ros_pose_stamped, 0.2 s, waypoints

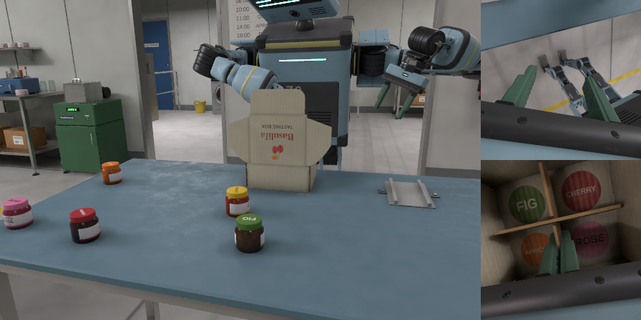R 516 6 23, 38 -1 -92, 0 -100 1, 2. L 357 291 188, 1 -39 -92, -41 -84 35, 64. Base. Camera 1516 198 355, -91 -30 -28, -30 95 -3
right_pose: {position: {x: 0.5163, y: 0.0064, z: 0.0227}, orientation: {x: 0.981, y: -0.001, z: 0.194, w: 0.007}}
right_gripper: {position: 0.0025}
left_pose: {position: {x: 0.3572, y: 0.2908, z: 0.1880}, orientation: {x: 0.959, y: -0.202, z: 0.047, w: 0.195}}
left_gripper: {position: 0.0642}
base: {forward: 0.0000, left: 0.0000, turn_left: 0.000}

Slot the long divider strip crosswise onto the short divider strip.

right_pose: {position: {x: 0.5157, y: 0.0070, z: 0.0221}, orientation: {x: 0.981, y: -0.001, z: 0.194, w: 0.007}}
right_gripper: {position: 0.0185}
left_pose: {position: {x: 0.3572, y: 0.2909, z: 0.1878}, orientation: {x: 0.959, y: -0.202, z: 0.046, w: 0.195}}
base: {forward: 0.0001, left: 0.0001, turn_left: 0.000}
